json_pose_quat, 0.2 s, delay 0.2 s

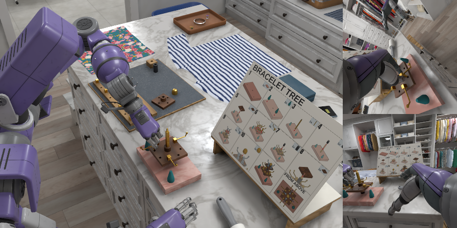R 474 -220 1041, 20 74 -64, 91 11 41, 96, tips 15 -12 123, 21 106 124, 4 106 125, -13 107 122. L 461 75 1018, 32 12 -94, -38 93 -1, 0, tips 15 -36 124, 16 -58 125, 7 -45 63, -10 -43 56. Base. Camera 388 -826 1904, 11 76 -64, 99 -15 0
{"right": {"position": [0.474, -0.220, 1.041], "rotation": [0.157, -0.537, -0.729, -0.395], "gripper": 0.096, "thumb": [0.015, -0.012, 0.123], "index": [0.021, 0.106, 0.124], "middle": [0.004, 0.106, 0.125], "ring": [-0.013, 0.107, 0.122]}, "left": {"position": [0.461, 0.075, 1.018], "rotation": [0.174, -0.189, 0.966, 0.029], "gripper": 0.000, "thumb": [0.015, -0.036, 0.124], "index": [0.016, -0.058, 0.125], "middle": [0.007, -0.045, 0.063], "ring": [-0.010, -0.043, 0.056]}, "base": [0.000, 0.000, 0.000]}

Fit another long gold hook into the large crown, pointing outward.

{"left": {"position": [0.462, 0.076, 1.015], "rotation": [0.170, -0.191, 0.966, 0.021], "thumb": [0.016, -0.046, 0.121], "index": [0.017, -0.048, 0.122], "middle": [0.006, -0.045, 0.063], "ring": [-0.010, -0.043, 0.055]}}
